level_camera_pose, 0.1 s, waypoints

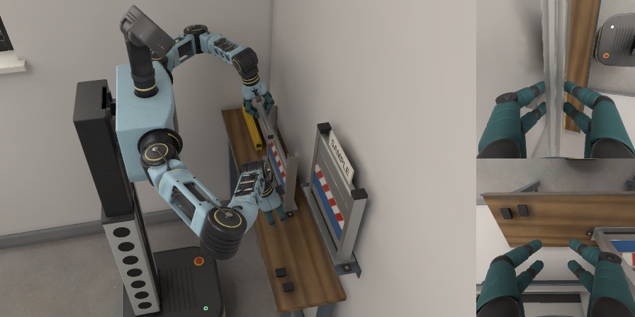R 106 1117 898, 32 95 6, -19 0 98, 39, tips 19 -28 131, 19 27 131, -19 27 131, -19 -27 131. L 68 1009 1294, 26 97 1, -95 26 -20, 19, tips 19 18 129, 19 -17 129, -19 -17 129, -19 18 130. Base. Camera 1309, -1 69 72, 100 1 0
R526779475532595506481500598039t500500500i500500500m500500500r500500500 L517752573526597501405526480019t500500500i500500500m500500500r500500500 B500500500

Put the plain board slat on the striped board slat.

Rt500501500i500499500 L526742558526597501405525480005t500476487i500536478m500536477r500462476
